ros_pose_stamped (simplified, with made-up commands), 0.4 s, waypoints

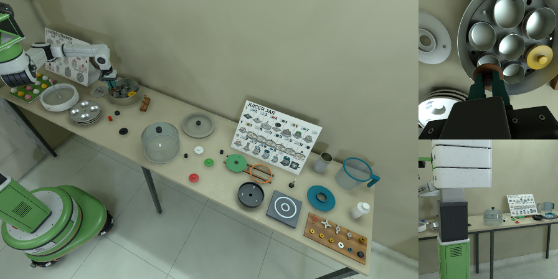R 750 -62 927, 0 0 -100, 48 -88 0, 16. Base. Camera -108 -1141 1977, 57 24 -79, 44 -90 4
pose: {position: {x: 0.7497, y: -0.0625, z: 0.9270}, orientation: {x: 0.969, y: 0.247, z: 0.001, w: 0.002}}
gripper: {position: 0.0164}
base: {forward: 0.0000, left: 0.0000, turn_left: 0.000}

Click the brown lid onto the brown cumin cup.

pose: {position: {x: 0.7490, y: -0.0632, z: 0.9044}, orientation: {x: 0.969, y: 0.247, z: 0.001, w: 0.001}}
gripper: {position: 0.0073}
base: {forward: 0.0000, left: 0.0002, turn_left: 0.000}
